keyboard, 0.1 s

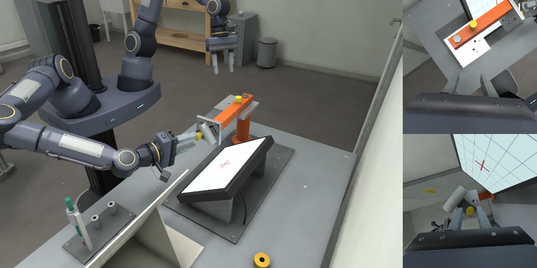R -35 518 716, 81 9 58, -18 98 9, 33. L 80 409 1023, 9 95 -31, -96 0 -28, 50. Base. Camera 690, -1 57 82, 100 1 0

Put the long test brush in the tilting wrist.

R> a11 r2 s12 k3 e1 j2
